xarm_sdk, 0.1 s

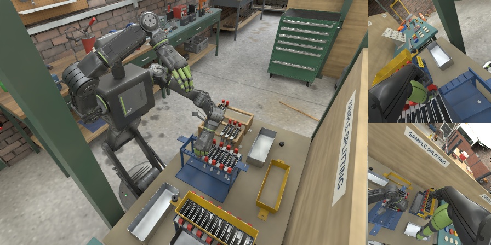R 427 8 624, 0 0 -100, 100 0 0, 96, tips 15 -12 123, 21 106 124, 4 106 125, -13 107 122, -28 104 102. L 497 50 211, -3 0 -100, -9 100 0, 3, tips 16 -33 125, 16 -57 126, 6 -45 63, -10 -43 56, -22 -42 50. Base. Camera 892 -489 1024, -50 55 -67, 77 64 -5
right.set_servo_cartesian([427.4, 8.5, 624.4, -179.9, 0.1, 90.0])
right.set_gripper_position(850)
right.move_thumb(15.0, -12.0, 123.1)
right.move_index(21.1, 105.6, 124.2)
right.move_middle(4.0, 106.3, 125.3)
right.move_ring(-12.5, 106.7, 121.6)
right.move_little(-28.1, 104.4, 102.2)
left.set_servo_cartesian([497.0, 49.8, 210.8, 180.0, -1.6, -174.7])
left.set_gripper_position(28)
left.move_thumb(15.8, -32.9, 124.7)
left.move_index(15.8, -57.2, 125.8)
left.move_middle(6.3, -44.9, 63.1)
left.move_ring(-10.0, -43.3, 55.6)
left.move_little(-21.9, -42.1, 50.4)
base.move(0.0, 0.0, 0.0)

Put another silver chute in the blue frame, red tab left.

right.set_servo_cartesian([427.2, 8.5, 624.5, -179.9, 0.0, 90.0])
right.move_thumb(14.9, -12.0, 123.1)
left.set_servo_cartesian([497.2, 49.9, 203.7, 179.9, -1.6, -174.7])
left.set_gripper_position(0)
left.move_thumb(16.3, -45.0, 121.6)
left.move_index(16.9, -48.1, 122.8)
left.move_middle(6.3, -44.9, 62.9)
left.move_ring(-10.1, -43.6, 55.5)
left.move_little(-21.5, -42.1, 50.3)
base.move(0.1, -0.2, 0.0)
